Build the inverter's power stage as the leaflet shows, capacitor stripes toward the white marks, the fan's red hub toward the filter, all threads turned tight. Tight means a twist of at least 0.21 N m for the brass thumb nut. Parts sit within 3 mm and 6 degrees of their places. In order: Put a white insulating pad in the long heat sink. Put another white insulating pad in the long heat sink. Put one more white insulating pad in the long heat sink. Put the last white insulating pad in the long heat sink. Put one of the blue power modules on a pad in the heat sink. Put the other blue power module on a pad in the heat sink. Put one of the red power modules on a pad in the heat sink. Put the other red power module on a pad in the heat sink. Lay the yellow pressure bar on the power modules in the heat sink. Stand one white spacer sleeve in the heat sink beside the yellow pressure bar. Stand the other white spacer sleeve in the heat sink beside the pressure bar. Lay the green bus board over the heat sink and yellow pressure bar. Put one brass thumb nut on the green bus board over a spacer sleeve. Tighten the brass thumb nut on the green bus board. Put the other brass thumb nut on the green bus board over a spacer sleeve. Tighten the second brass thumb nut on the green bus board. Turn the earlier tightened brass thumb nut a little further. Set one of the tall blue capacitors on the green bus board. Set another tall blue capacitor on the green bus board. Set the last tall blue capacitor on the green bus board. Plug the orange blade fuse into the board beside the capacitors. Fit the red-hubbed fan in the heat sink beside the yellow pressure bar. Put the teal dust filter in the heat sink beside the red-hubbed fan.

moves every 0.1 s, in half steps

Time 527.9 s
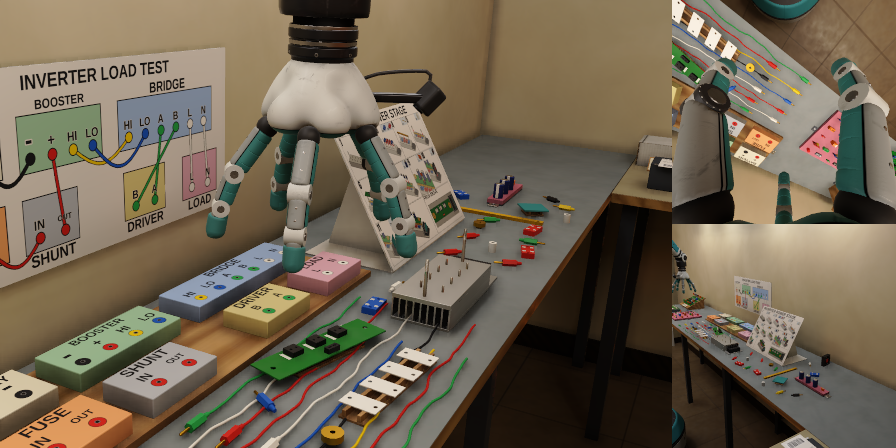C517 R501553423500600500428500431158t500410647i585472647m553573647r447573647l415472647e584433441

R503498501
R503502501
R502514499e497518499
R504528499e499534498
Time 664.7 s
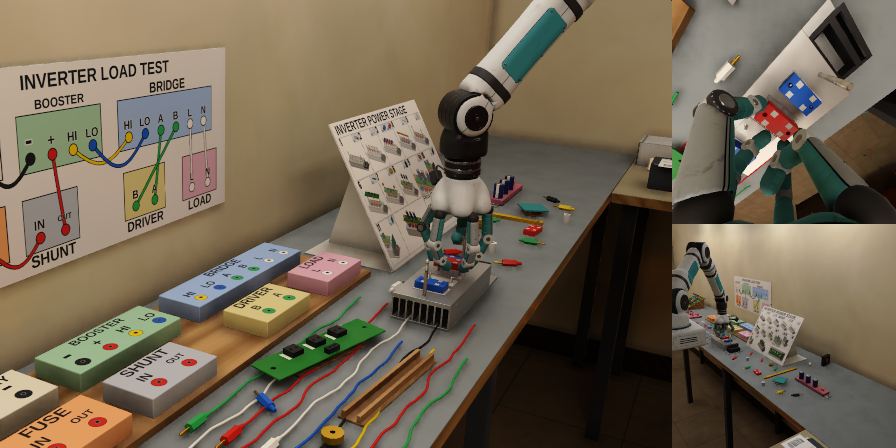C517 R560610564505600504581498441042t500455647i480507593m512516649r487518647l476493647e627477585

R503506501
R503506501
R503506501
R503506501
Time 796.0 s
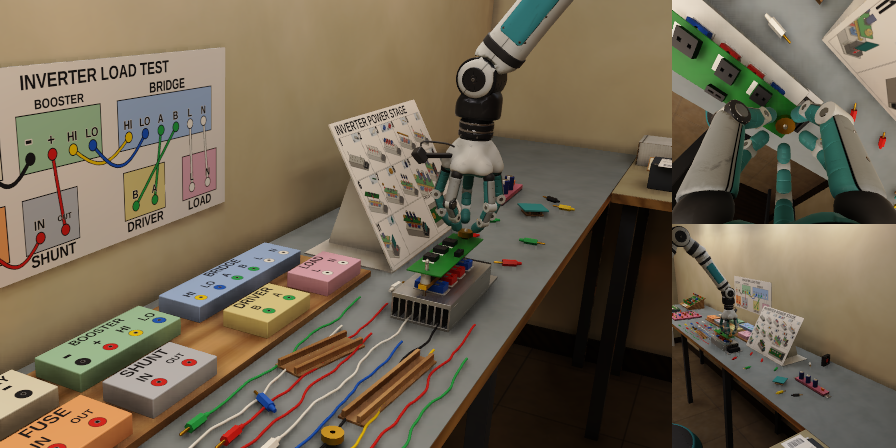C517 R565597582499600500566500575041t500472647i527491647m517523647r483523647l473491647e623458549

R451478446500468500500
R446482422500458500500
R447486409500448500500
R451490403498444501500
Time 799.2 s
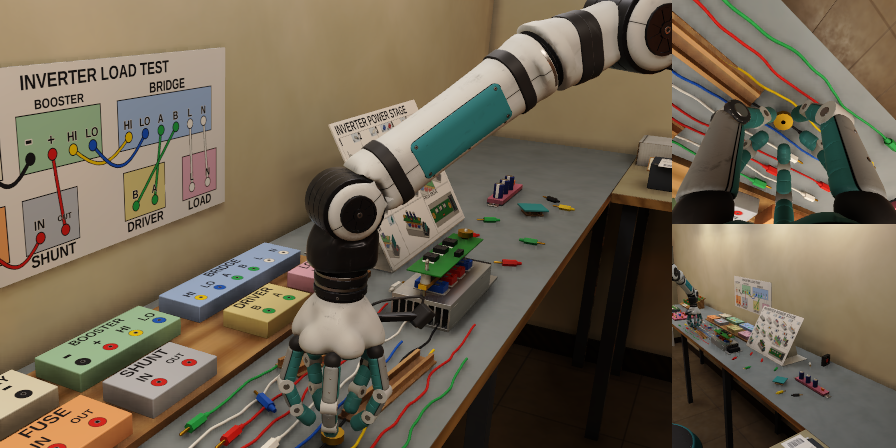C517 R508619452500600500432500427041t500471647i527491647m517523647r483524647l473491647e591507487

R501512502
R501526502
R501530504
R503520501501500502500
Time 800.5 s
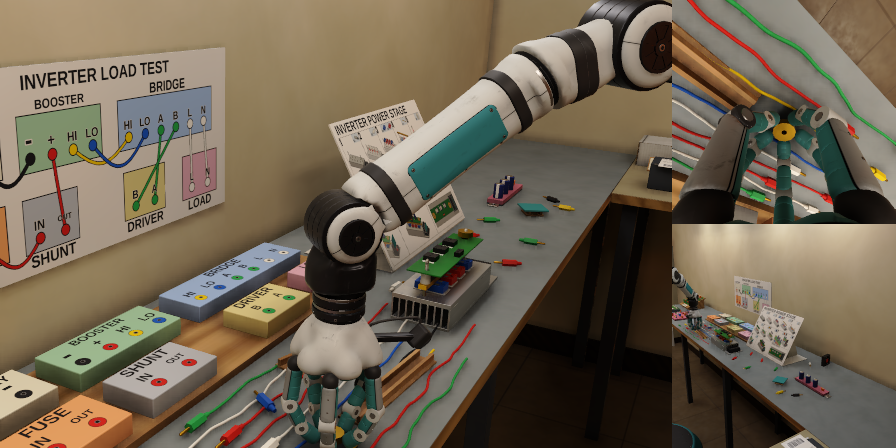C517 R508625453500600500431500427026t500479647i521493647m513517647r488517647l480494647e590512487

Rt500504498i494502497m496495497r503496497l506502497
Rt500506497i491503495m494492495r506493495l509503495
Ri493502496m496494497r504494497l508502496
Ri492502496m495494497r504494497l508502496
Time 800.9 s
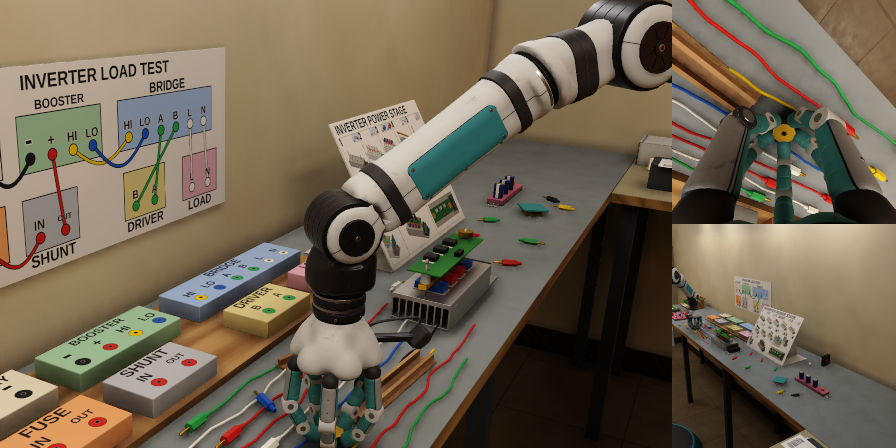C517 R508625453500600500431500427022t500481646i519494646m512516646r489515646l481494646e590512487

hold
hold
R507476506500496500500r504495497
R510454513500490500500
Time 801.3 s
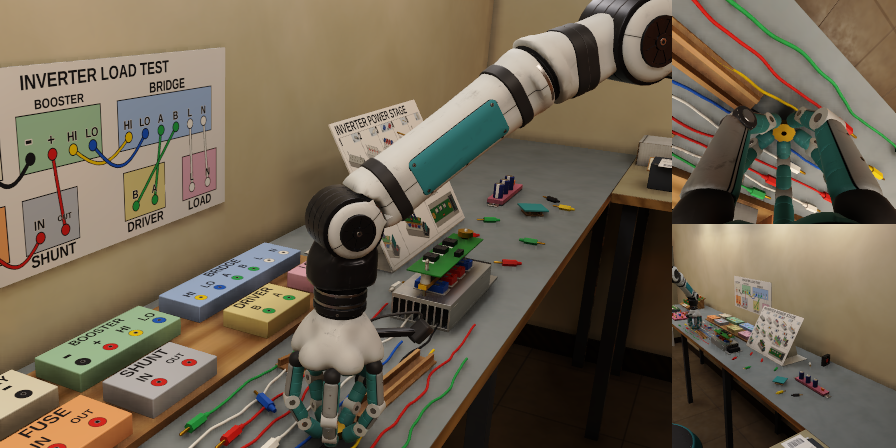C517 R508622453500600500433500426022t500481646i519494646m511516646r489515646l481494646e591511487

R516438530500480500500m495493496r505494496l508503496
R525438548500470500500
R530450559500464500500t500505498
R534468564500464500500i491502496l509503496
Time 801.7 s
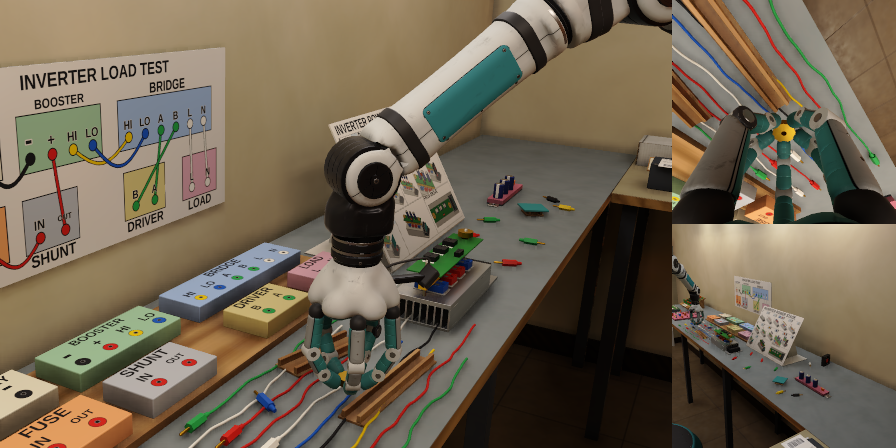C517 R513612464499600500452500412022t500480646i519494646m512516646r489515646l481494646e594494492

R534484564500464500500t500507497i490503495m494492495r505493496l510503495
R531492563502462499500t500508496i489503494m493491494r506492495l511504494
R529498562502462499500
R528502560500464500500
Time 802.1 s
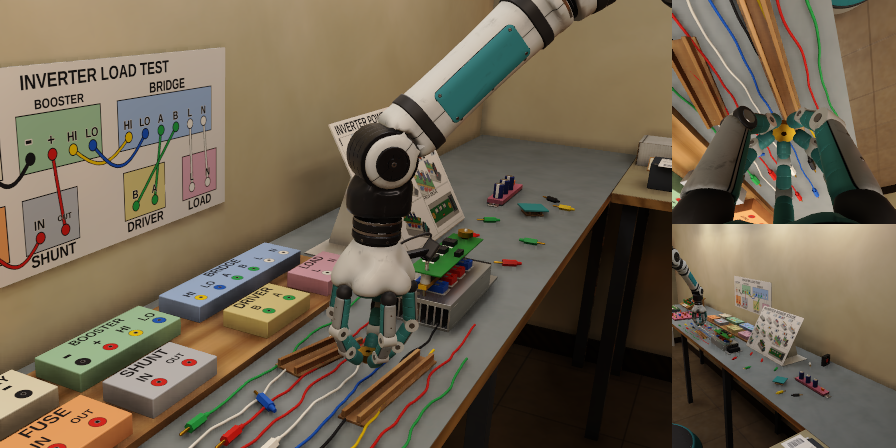C517 R519611477500600500478500403022t500481646i518494646m511515646r489515646l481494646e596485499

R528502560499464498500
R529502557501464497500
R526498556502464499500
R526496554500462500500
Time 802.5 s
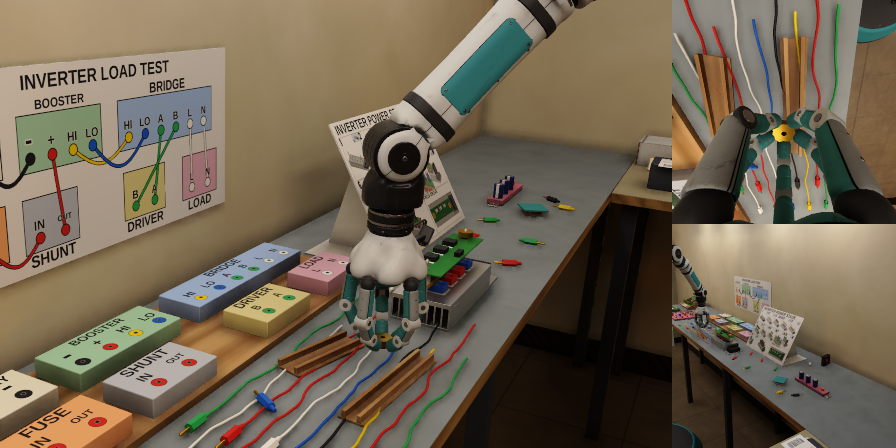C517 R524611490500600500505500400022t500481646i518494646m511515646r489515646l481494646e598480505

R522492556500462500500
R522488556500464500500
R524482555500464500500
R524480555500464500500
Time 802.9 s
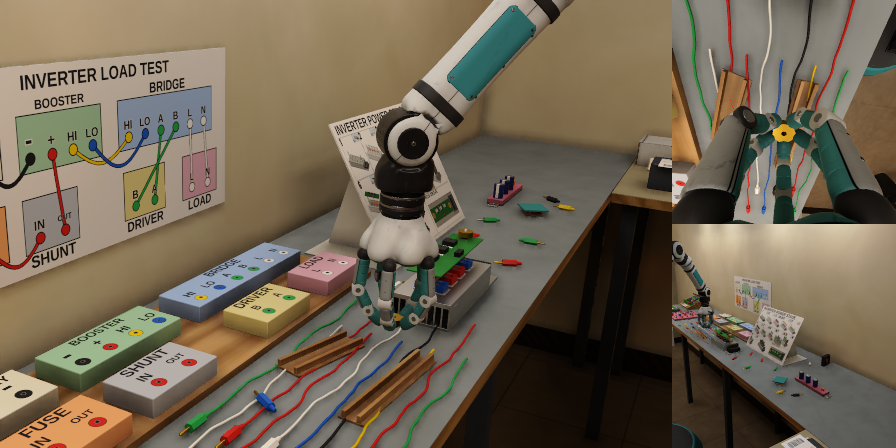C517 R529609502500600500532499405022t500481646i518494646m511515646r489515646l481494646e600475511

R521478554500464500500
R521476554500462500500
R522472556502462499500i489501495
R522470556502464499500
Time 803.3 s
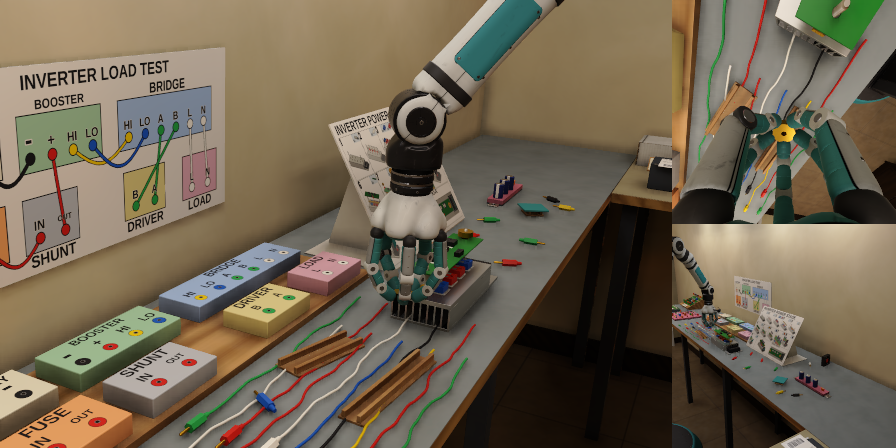C517 R533604514500600500557500418022t500481646i518494646m511515646r489515646l481494646e604469517

R525470557500464500500
R526472561500464500500
R527472564500464500500
R531474567500464500500
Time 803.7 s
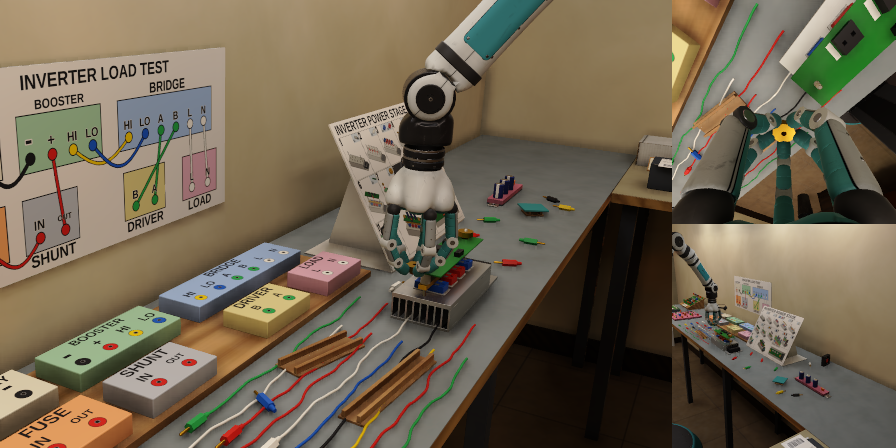C517 R538598527500600500577500437022t500481646i518494646m511515646r489515646l481494646e609463523

R534478570500466500500
R534486566500470500500
R526496550500478500500
R516504530502488499500
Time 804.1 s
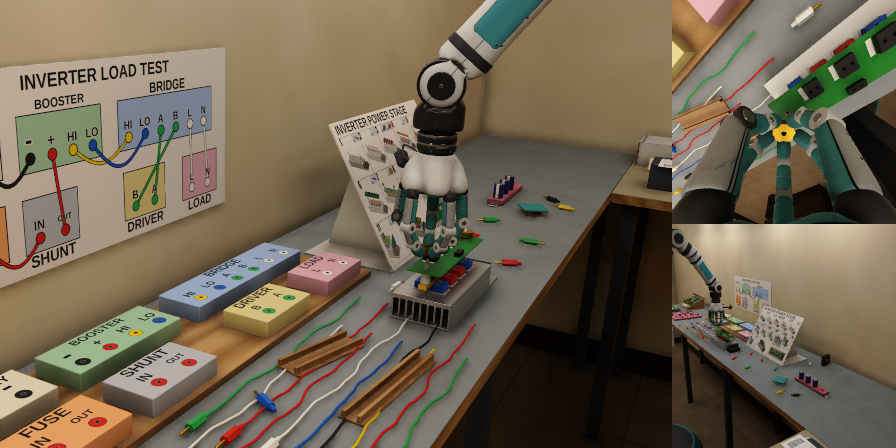C517 R544596539500600499588500453022t500481646i518494646m511515646r489515646l481494646e613460529

R509504512
R505500502500498500500
hold
hold
hold
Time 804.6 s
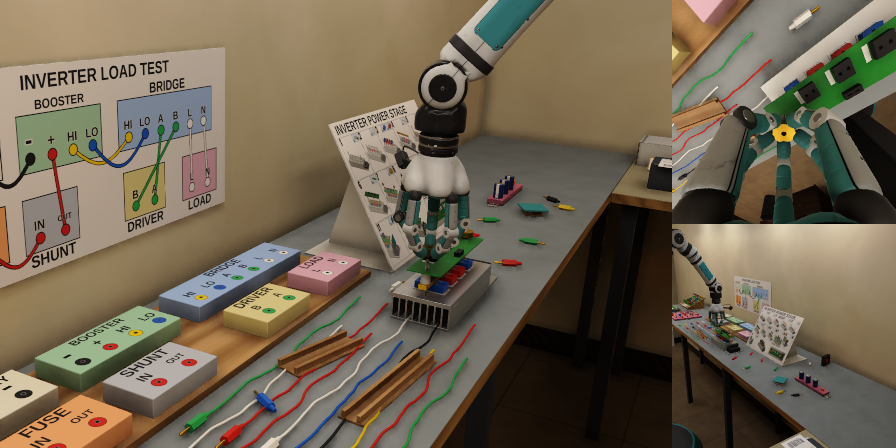C517 R544597540501600500589499454022t500481646i518494646m511515646r489515646l481494646e613460530

R501502502501500502500l511503494
R501508502501498504500
R503508501
R503504501
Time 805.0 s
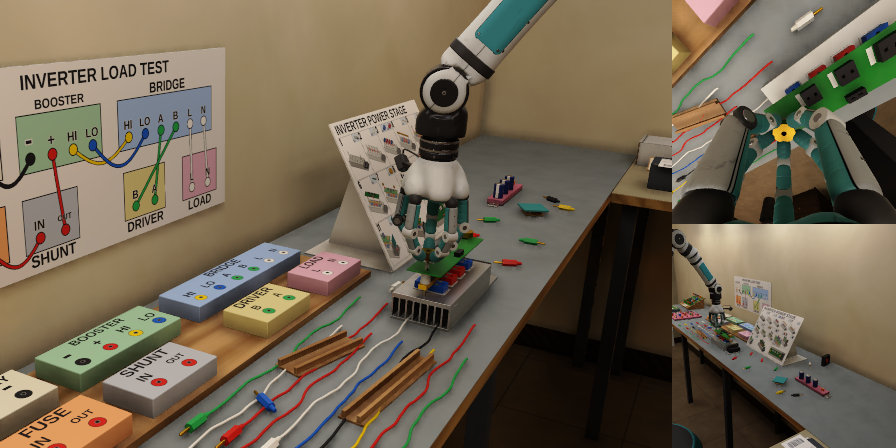C517 R544599540499600500589501455021t500481646i518494646m511515646r489514646l482494646e613460530

R503502501
R503504501
R503506501
R503508501
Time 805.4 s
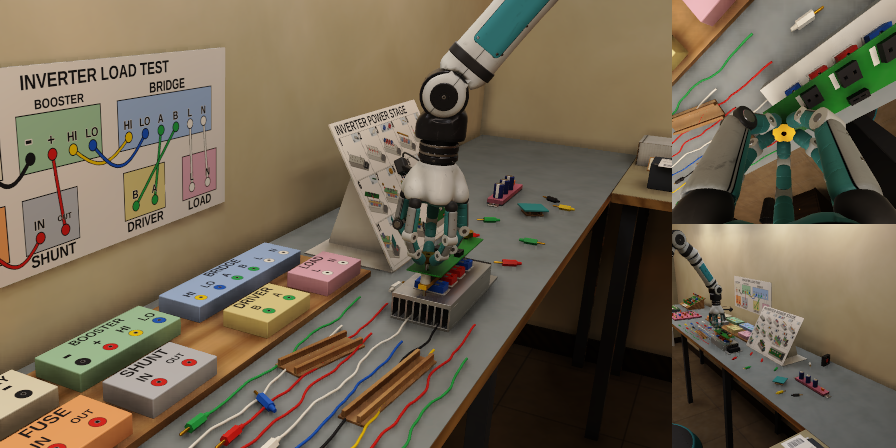C517 R544600540499600500589501455021t500481646i518494646m511515646r489514646l482494646e612461530

R503506501
R503506501
R503506501
R503506501
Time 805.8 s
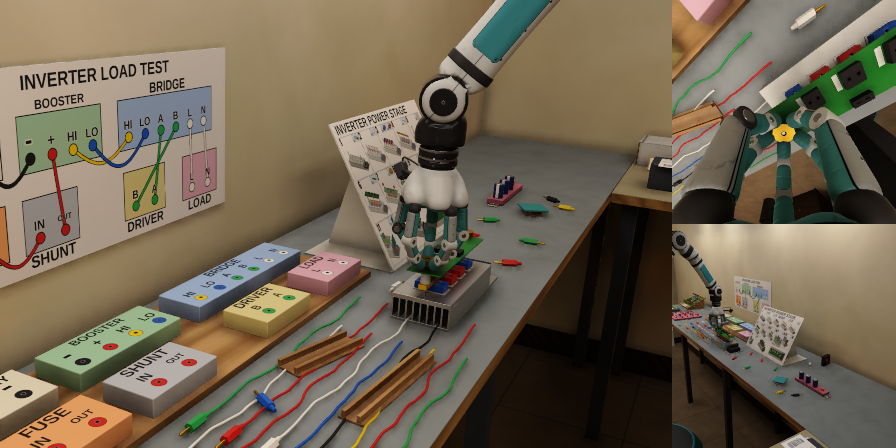C517 R544602540499600500589501455021t500481646i518494646m511515646r489514646l482494646e611462530

hold
R503500501
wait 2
R501500502499522498500
R501498502499548498500
